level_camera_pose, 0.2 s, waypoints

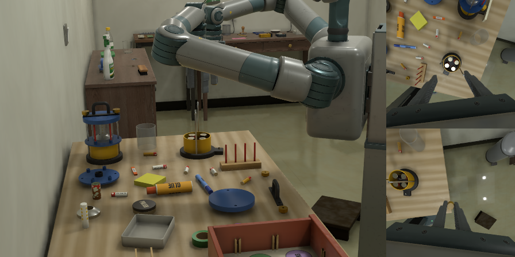R 73 472 2175, 0 100 1, 14 -1 99, 21. L 5 436 1911, 1 100 1, -52 0 86, 86. Base. Camera 688, -1 30 96, 100 3 0
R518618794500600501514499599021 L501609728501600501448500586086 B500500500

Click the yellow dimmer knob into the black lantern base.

R519624773500600500517500599000 L485609715500600500452500588079
